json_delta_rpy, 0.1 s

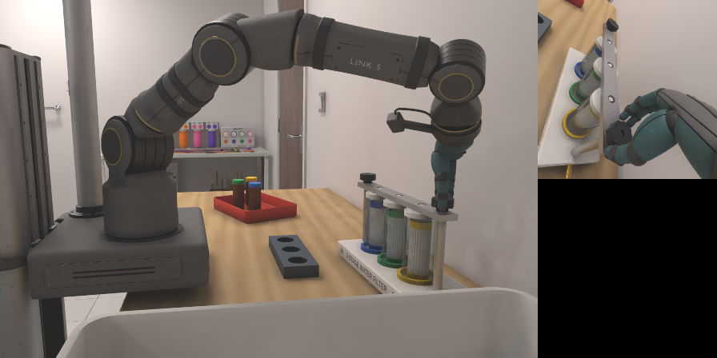R 538 -204 185, 1 0 -100, 57 82 0, 38, tips 13 13 105, 20 64 106, 5 64 105. Base. Camera 144 -812 328, 18 97 -16, 98 -19 0

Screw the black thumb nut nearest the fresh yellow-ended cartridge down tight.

{"arm": {"grip": 0.46}}
